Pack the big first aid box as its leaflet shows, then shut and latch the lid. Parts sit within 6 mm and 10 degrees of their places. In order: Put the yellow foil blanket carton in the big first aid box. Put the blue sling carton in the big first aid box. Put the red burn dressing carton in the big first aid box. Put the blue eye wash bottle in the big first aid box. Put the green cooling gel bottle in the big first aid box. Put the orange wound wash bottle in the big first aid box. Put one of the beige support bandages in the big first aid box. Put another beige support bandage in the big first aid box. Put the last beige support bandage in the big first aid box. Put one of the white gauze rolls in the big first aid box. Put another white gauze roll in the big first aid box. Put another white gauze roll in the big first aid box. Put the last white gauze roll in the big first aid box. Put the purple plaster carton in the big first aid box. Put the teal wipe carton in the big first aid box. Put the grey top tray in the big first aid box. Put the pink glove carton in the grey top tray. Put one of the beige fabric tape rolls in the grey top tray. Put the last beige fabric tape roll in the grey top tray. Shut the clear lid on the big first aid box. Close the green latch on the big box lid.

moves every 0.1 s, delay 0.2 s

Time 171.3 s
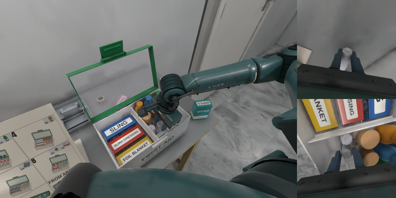C547 R511621326491599509441488580032e589548322 L316627270505596527416489553025e367543213 E478547

L534451511499507494500
L536453511499507494500
L539454512499507493500
L540456512500506493500
L542457513500506493500
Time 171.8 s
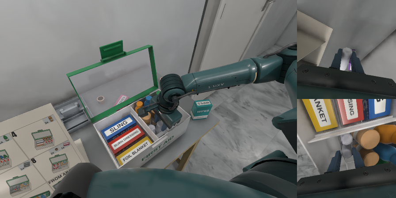C547 R511621326491599509441488580032e589548322 L331601275518596523423499564024e367535204 E478547

L543458514500506493500e501490500
L545460515500507493500
L545461515501507493500
L547463515501507493500
R500498500 L548464516501507493500
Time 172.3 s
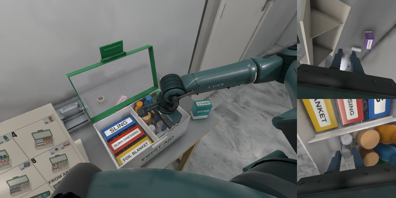C547 R511621326491599509441488580032e589549322 L353579281531593520431507572024e367531202 E478547

R501491499 L549466516501507493500
R502481499e503489500 L550468516501506492500e500487513
R501470499e503483500 L552471516501506492500
R500462500 L552473517502507492500
R499454500499500501500 L554477517502507492500
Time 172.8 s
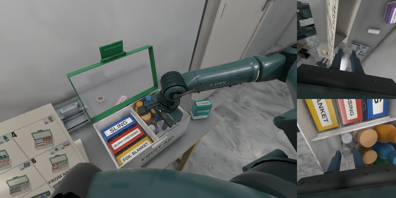C547 R512617326491599509441488580032e589547322 L378561288544588517442514580024e367527207 E478547

R497449499498500503500 L554479517502507492500
R490448497495499509500 L555483517503507492500
R482451496493499515500 L556486518503507491500e504489523
R474456495491499518500 L557491518503507491500
R468460493490499519500 L557494518504507491500
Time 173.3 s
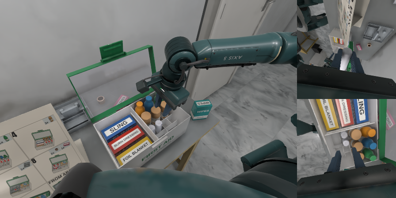C547 R510593325485599506441486580032e593537320 L407549297557581513455518587024e368521217 E478547

R463463492490498519500 L557501518504507490500
R461466491491498519500e493497505 L555507518505507490500e506501529
R459468491491499519500 L552515517505507489500e506505528
R457469491491499519500 L547524514505507489500
R456471490492499519500 L533536510505506490500
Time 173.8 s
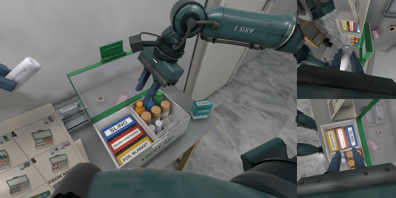C547 R493572321454588490444480581032e592535321 L436547306571570509470519593024e371519231 E478547

R456472490493499518500 L519545506504505493500
R462476492494499514500 L507543502503503496500
R471482494495499509500 L501533500
R484490496497500505500 L499519500
hold
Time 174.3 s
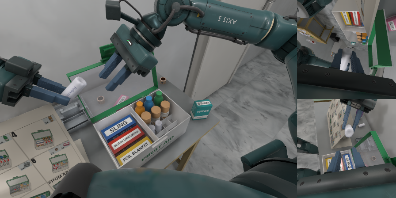C547 R471557317430568478450475583032e583536326 L452565310582558505482516597024e373529241 E478547

hold
hold
hold
hold
R500500500501500500512
hold
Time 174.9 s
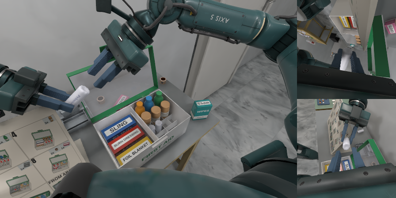C547 R467554316427564476451475583032e580537327 L452570310581558506482516597024e372531241 E478547

hold
hold
R494503498
R485509494
R480513492
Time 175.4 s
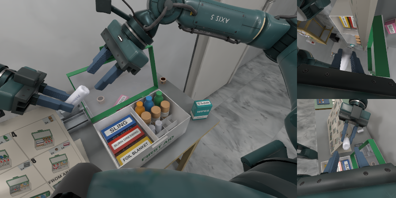C547 R467555316427564477451474583044e580537327 L452570310581558506482516597024e372531241 E478547

R481514493e483500506
R487511495
hold
R499502499
hold
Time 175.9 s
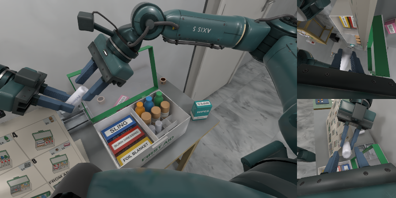C547 R459561313427564476451475583044e573538330 L452570311581558506482516597024e372532241 E478547

hold
R500500500500500499495
hold
R500500500500500500495
R500500500500500500495
R500500500500500500495
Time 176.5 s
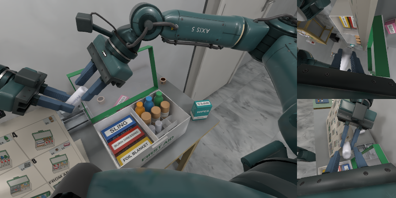C547 R459561312428565476450475583036e572538330 L452570310581558506482516597024e372532241 E478547

R500500500500500500495
R500500500500500500495
R500500500500500500495
R500500501500500500495
hold
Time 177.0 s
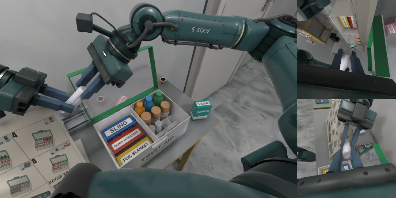C547 R459561312427565476450475583026e572538330 L452570311581558506482516597024e372532241 E478547

R500500500500500500495
L500500499500500500505
hold
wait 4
L500500500500500500521
hold
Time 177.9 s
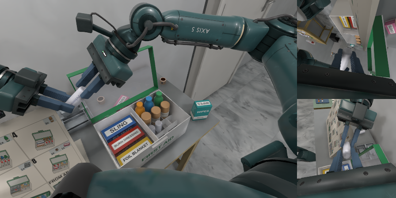C547 R459561312428565476450475583024e572538330 L452570310581558506482516597024e372532241 E478547

hold
hold
hold
hold
R504496502 L495496500
R512489504 L484489499
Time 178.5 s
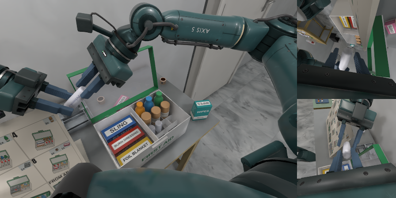C547 R459561313427565476450475583024e572538330 L452570310581558506482516597045e372532241 E478547

R516483505501500499500 L479479499
R515478504502500495500 L481470498
R517481506504501490500 L487459499e500484493
R524489508507501485500 L494449500e503479498
R532501510508501482500 L490449499500501501500e503480498
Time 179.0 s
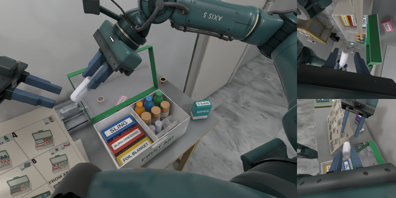C547 R465553315431568478450475583024e576535329 L444560310582558506482516597045e371530237 E478547

R537511512509501481500 L474459496500502503500e501485494
R539521513509502482500 L456475493499502504500e499491490
R540526513508502483500 L445487492499503505500e498496490
R542529513507501484500 L441495491499504506500e498499492
R542531513507501484500 L439500491499504507500e499499496
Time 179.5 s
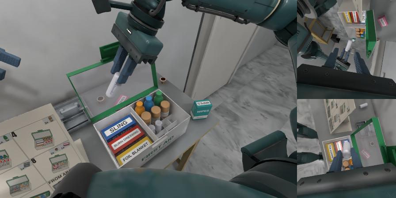C547 R483557320455589491445480581024e580526326 L430539308579561504483515597045e372520234 E478547

R542534513507501485500 L438504492499504508500e500500500
R541534513506501487500 L439507493499504508500e502498504
R542535513505501488500 L439510493500505508500
R540534512505501488500 L441512493501506508500
R534528510505500490500 L443515495501507509500
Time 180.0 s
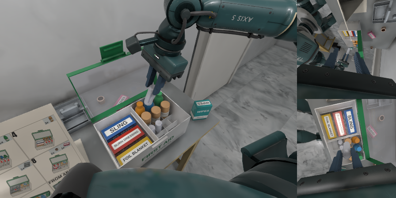C547 R505574327479598503442485580024e590529322 L398540304571570498488514598045e371520233 E478547

R525521508503500494500e513504492 L449518497501507509500e508492518
R519516506502501496500 L452521498501507509500e512483521
R510509503 L452525500503508510500e514486526
R503503501501500499500 L452531502504510511500e516498533
L457540506505513513500e514511532
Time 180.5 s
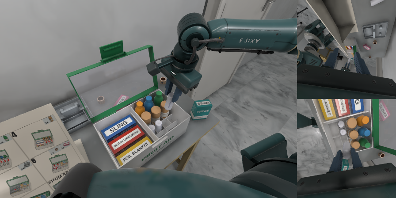C547 R519586331492599509441488580024e598533317 L371549302560580493498510599045e375517240 E478547

L467547511507514514500e508516522
L481552515507515514500e500518509
L491554517507516513500
L502554519508516512500
L509554521508516511500
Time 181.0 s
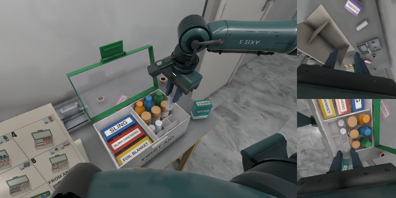C547 R519587331492599510441487580024e598533317 L355571307540591492519500598045e380521253 E478547

L515552522508515511500
L518551522507515511500
L518550521506515510500
L516550521505515510500
L510550520505514510500
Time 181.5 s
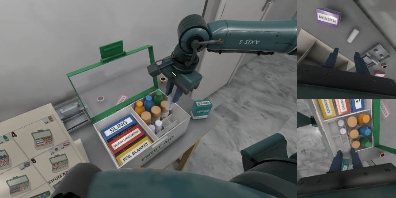C547 R519587331492599510441487580024e598533317 L361598318519598496546495589045e378527251 E478547

L503548518504514510500
L496541513502511509500
L492529509501508507500
L492515504501504504500
hold
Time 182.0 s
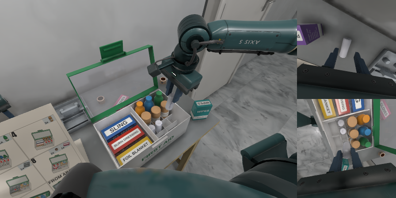C547 R519587331492599510441487580024e598533317 L364622327502600499566499576045e382538259 E478547

hold
hold
hold
R499510499499500501500 L499509501500501500500
R498521498498499502500 L498517502500502500500
R499532499499499502500 L499522501
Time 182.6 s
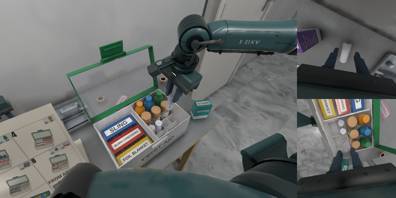C547 R519587331492599510441487580024e598533317 L362625327500600500567500574045e384541261 E478547

R500538500 L500521501
R500539499 L500520500
R500537500 L500517500
R500530500 L500510500
R500524500
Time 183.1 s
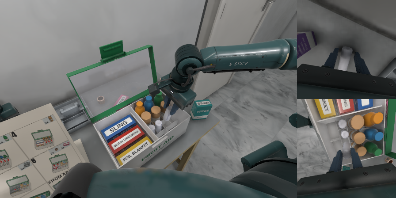C547 R519603331490599508440487579024e598539317 L362635328500600500568500573045e387549264 E478547

R499520500e498504502
R500519501e495502503 L500500500
R500518501e496505502
R499516501
R500510500
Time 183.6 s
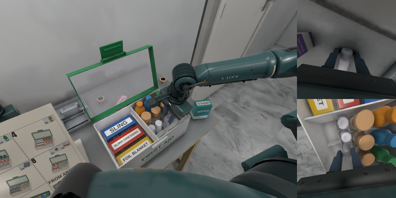C547 R518617331490599509440487579024e596543318 L362637328500600500568500573045e388550264 E478547

R500504500
hold
hold
R500502500500500500510 L500500500500500500495
R500502500500500500507
hold
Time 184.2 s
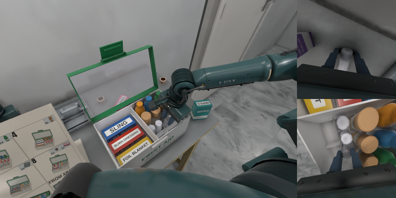C547 R518620332490599509441487579024e596545318 L362637328500600500568500573045e388551265 E478547

L500500500500500500495
hold
L500500500500500500495
hold
L500500500500500500495
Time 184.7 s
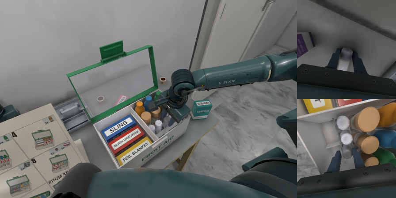C547 R518621331490599509441487579031e595545318 L362637328500600500568500573031e388551264 E478547

hold
L500500500500500500495
hold
L500500500500500500495
R501495500 L500494500
R502486499 L500483500500499500505
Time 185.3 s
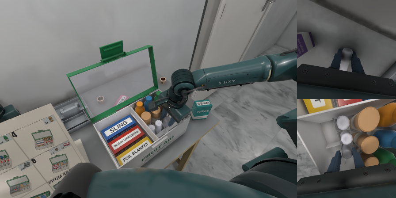C547 R518621331490599509441487579031e595545318 L362637328500600500568500573025e388551264 E478547

R501475498 L503472500500496497500
R501466499 L508465500500490491500
R499458500499500500500 L514462500500485486500
R498450500498500501500 L521461501500482484500
R490447500497499504500 L527462501499482483500
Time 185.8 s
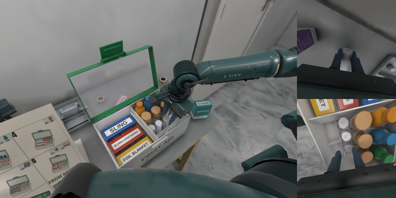C547 R519611331490599509441487579031e597542317 L364627328505600501563496577024e385544262 E478547

R477449500495497508500 L530463501497482482500
R462454501493495510500e481484513 L532464501496482482500
R453459501492495510500e472484518 L534466501495482482500
R448464501493495510500e465488520 L535467501495483483500
R446468502494495510500e463491519 L537467501494483483500
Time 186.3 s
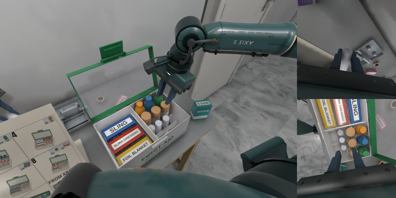C547 R510585331480598501439486578031e595534319 L377607328534594504532485593024e380537257 E478547

R444470502494496510500 L539466501493484482500
R443472502495497510500 L538467501492485482500e497490494
R441473502495497510500 L540466501491486483500
R442475503496496509500 L540466501491487484500
R441476503496496509500 L541466501491488484500
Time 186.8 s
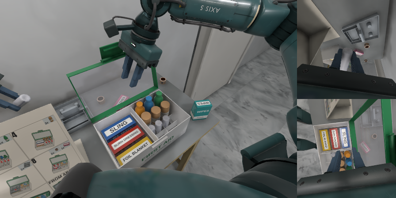C547 R482568332464592488435484574031e575529329 L396589328560579507499492600024e378532252 E478547

R440476503496497509500 L540467501491490485500
R440477503496498509500 L537471501492492487500
R442478503497498508500 L529477501494494490500
R448481503498498506500 L519485501496496494500
R458485503499499505500 L508493501
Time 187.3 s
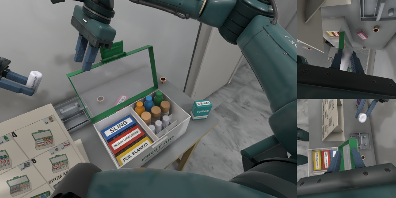C547 R451555333451584478433480572031e549527332 L417572329578563508480511597024e377528250 E478547

R473491502499500503500
R489496502
R498499501
hold
hold
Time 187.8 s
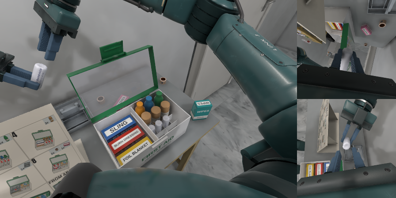C547 R432549334446580473433478571031e532526330 L422568329581559509478516596024e377527249 E478547

hold
R500500500500500500512
hold
hold
hold
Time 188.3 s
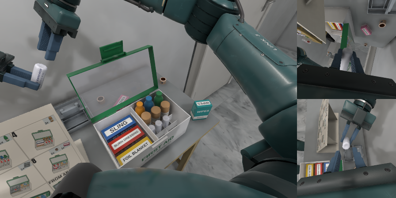C547 R432548335446580474433478571038e532526330 L422568329580559509478516596024e377527249 E478547

R499502499
R492509495501500500500
R485517491e489501498
R483520490501500499500e487504497
R486518493e491505497
R492511497e494505499 Le501497499
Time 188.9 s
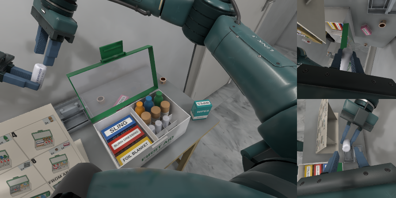C547 R429552333446580474433477571043e530526330 L422568329580559509478516596024e377527249 E478547

R498504499 L501499500
R500500500
hold
R500500501500500500495
R500500500
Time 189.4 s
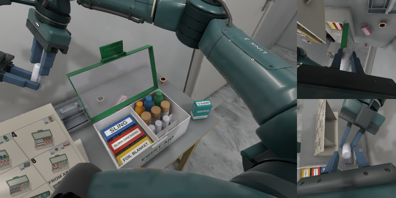C547 R426557331446580475433477571043e527528329 L422568329580559509478516596024e377527250 E478547

R500500500500500500495
hold
R500500500500500500495
hold
R500500500500500500495
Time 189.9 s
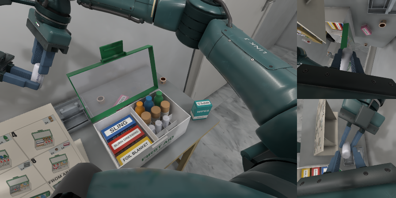C547 R426557331446580475433477571034e527528329 L422568329580559509478516596024e377527250 E478547

hold
R500500500500500500495
hold
R500500500500500500495 L500500499500500500505
hold
L500500500
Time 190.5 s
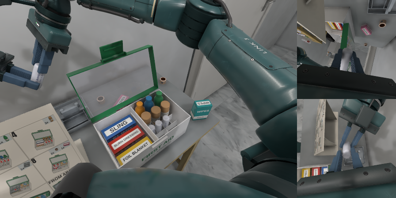C547 R426557331446580475433478571025e527528329 L422567329581559509478516596024e377527249 E478547

hold
hold
hold
hold
L500500500500500500521
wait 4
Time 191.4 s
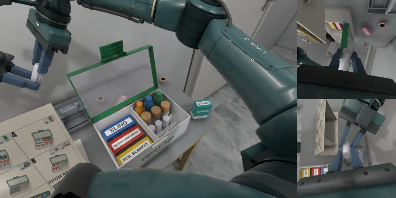C547 R426557331446580475433478571025e527528329 L422567329581559509477516596035e377527249 E478547

hold
R503495502 L495497499
R508487504 L487491498
R511477505 L481486498
R508469503 L480485498
R504465502 L485489498
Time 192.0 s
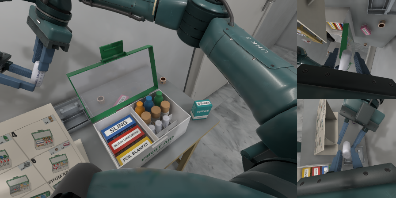C547 R427554332446580475433477571025e528527329 L420566328581559509478516596045e377526249 E478547

R501468500 L493495499
R500477499
R500489500
hold
L500500500
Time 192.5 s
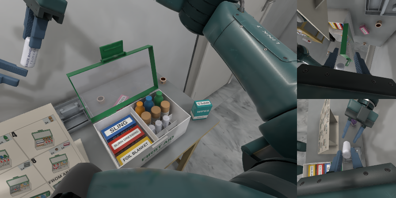C547 R429539332446581475433478571025e527519327 L413561328581559509478516596045e376525248 E478547

hold
B501498500
B502492500
B504484500
B506477500
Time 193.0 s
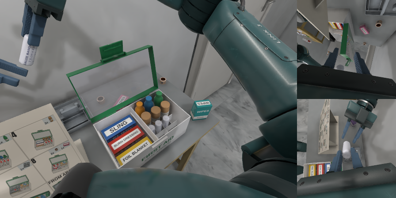C547 R429538333446581475433478571025e527519327 L414561328581559509478516596045e376525248 E478547

B508472500
B509468500
B509467500
B508469500
B507473500
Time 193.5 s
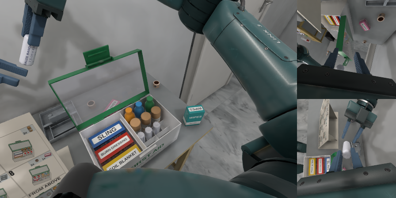C547 R429539333446581475433478571025e526519326 L414561328581559509478516596045e375525247 E478547

R499500499 B506479500
B504486500
hold
hold
hold
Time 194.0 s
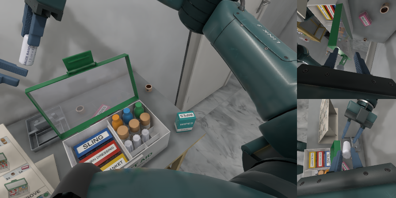C547 R429539332446580475433478571025e526519327 L413561328580559509478516596045e376525248 E478547

hold
hold
hold
hold
hold
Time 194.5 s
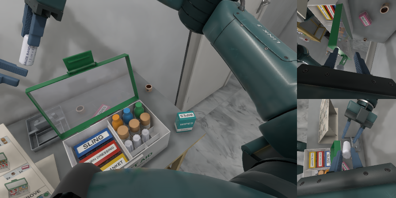C547 R429539332446581475433478571025e527519327 L414561328581559509478516596045e376525248 E478547

R513504496501501498500 L488506495498499502511
R527507491501501497500 L474512489496497505500
R540504485502502495500 L462518484494495508500
R548499479502502494500 L455521482492494510500
R551494476503502493500 L451524480491493512500
R553493475503502492500 L450524480490492513500e497497491
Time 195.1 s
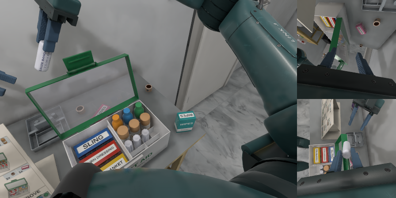C547 R441540328450584478434479572025e537519330 L402567323575566509471520594056e375526245 E478547

R553495475503502491500 L451523480490491514500e498494492
R553499477504503491500 L451523480491491514500
R553506481504503491500 L451523480491490515500
R552514485505504490500 L451523480491489515500
R548526492505504489500 L452522482492489515500
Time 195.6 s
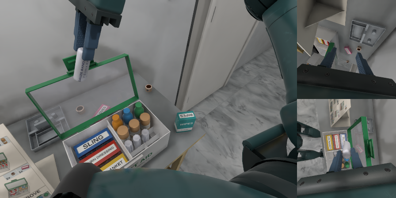C547 R469539316461591487435482574025e558514329 L376580313556582507452526584056e373525241 E478547

R543536498506504489500e529505494 L452523481492488516500
R536544505505504490500 L452522481493488516500
R530548509505504491500 L451521481494488516500e497508495
R525552513505503491500 L451522481495488516500e496513495
R521552514505503492500 L451522481496488515500
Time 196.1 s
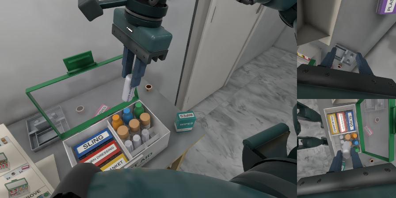C547 R491556314477597499438486577025e575516326 L351592303531595503429520567056e372526238 E478547

R520552514504503493500 L451521481497488515500
R520548512504503494500 L454519482497489514500
R520538508504502495500 L462516485498492511500
R518526504503501496500 L471512489499494508500
R511513502 L484506494
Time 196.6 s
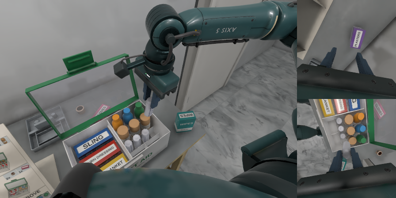C547 R502582320490599507440488579025e581527326 L326602294505600501413504549056e371532237 E478547

hold
hold
hold
R499509499e498501501 L496514500
R498521499e497504502 L493528500
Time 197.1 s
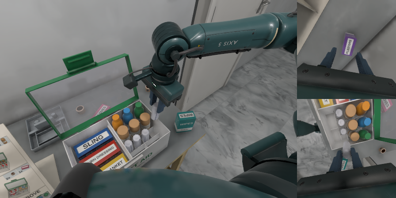C547 R506587321492599509440488579025e585530325 L320605292500600500411500546056e371534238 E478547

R498532499 L495533500
R499538500501501500500 L498527500
R501538500 L500514500
R501536500
R500529500
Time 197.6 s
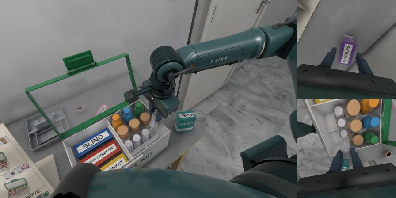C547 R505601321493599510441488580025e583534326 L318617291500600500411500546056e373543244 E478547

R500523500 L500500500
R499520501
R499519501
R499518501
R500516500
